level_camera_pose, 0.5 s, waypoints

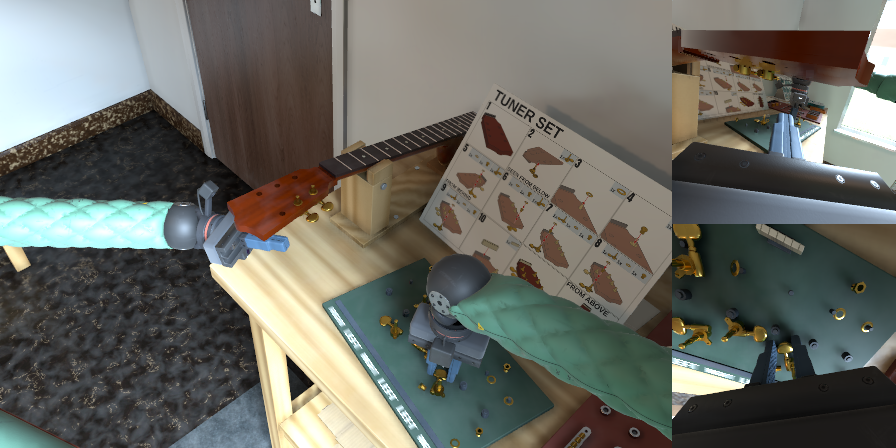R 161 875 539, 0 100 0, 91 0 -42, 22. L -100 783 729, 90 -19 -40, -41 0 -91, 0. Base. Camera 1719, -1 71 70, 100 1 0
R540719385500600500591500458022 L475696432590481460459500409000 B500500500

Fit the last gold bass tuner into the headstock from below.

R538714386500600500587500450000 L475697433590482461460500408000
